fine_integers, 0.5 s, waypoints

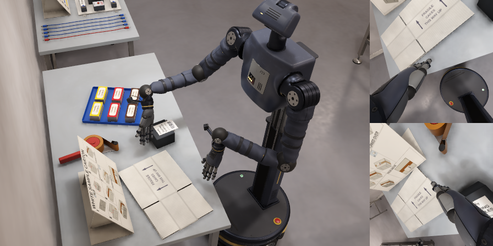R 542 -216 168, 0 97 -26, 36 -24 -90, 28, tips 56 104 74, 26 141 100, 5 153 102, -17 145 97, -40 123 85. L 304 49 118, -60 -6 -80, -79 -8 60, 29, tips 55 -104 75, 26 -141 100, 5 -154 102, -17 -145 98, -39 -122 87. Base. Camera 1073 1051 1648, -35 -61 -71, -88 47 2
54233,-21635,16775,-18119,-3354,-2575,2792,5586,10399,7419,2609,14092,10027,457,15289,10234,-1744,14502,9747,-3972,12309,8505,30410,4939,11839,19291,-17456,-5849,2857,5543,-10380,7457,2612,-14117,9999,474,-15357,10199,-1737,-14475,9792,-3922,-12180,8687,0,0,0

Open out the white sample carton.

54223,-20139,12817,-18079,-3223,-2595,2785,5560,10373,7488,2679,14343,9675,464,15302,10219,-1765,14424,9785,-3968,12311,8501,32931,5411,8345,19223,-17556,-5876,2843,5553,-10379,7450,2678,-14346,9673,475,-15353,10205,-1731,-14485,9780,-4051,-12358,8415,-11,0,1
